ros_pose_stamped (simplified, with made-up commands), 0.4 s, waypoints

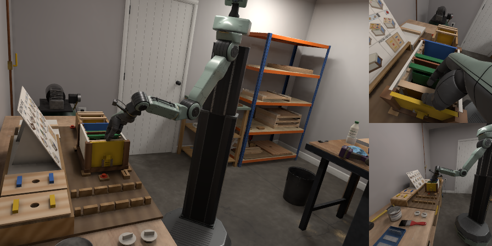R 593 -405 178, 35 -24 -90, -74 -67 -11, 12, tips 21 35 148, 22 77 150, 8 54 75, -13 52 67. Base. Camera 1653 257 679, -92 -25 -29, -31 94 15
pose: {position: {x: 0.5925, y: -0.4052, z: 0.1782}, orientation: {x: 0.887, y: -0.407, z: 0.216, w: 0.036}}
gripper: {position: 0.0119}
thumb: {thumb_x: 0.0210, thumb_y: 0.0346, thumb_z: 0.1484}
index: {index_x: 0.0221, index_y: 0.0774, index_z: 0.1505}
middle: {middle_x: 0.0085, middle_y: 0.0539, middle_z: 0.0753}
ring: {ring_x: -0.0134, ring_y: 0.0519, ring_z: 0.0672}
base: {forward: 0.0000, left: 0.0000, turn_left: 0.000}

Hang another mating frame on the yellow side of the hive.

pose: {position: {x: 0.5764, y: -0.4204, z: 0.2059}, orientation: {x: 0.887, y: -0.405, z: 0.215, w: 0.042}}
gripper: {position: 0.0114}
thumb: {thumb_x: 0.0198, thumb_y: 0.0351, thumb_z: 0.1490}
index: {index_x: 0.0211, index_y: 0.0773, index_z: 0.1505}
middle: {middle_x: 0.0085, middle_y: 0.0529, middle_z: 0.0823}
ring: {ring_x: -0.0134, ring_y: 0.0509, ring_z: 0.0732}
base: {forward: 0.0002, left: 0.0000, turn_left: 0.000}
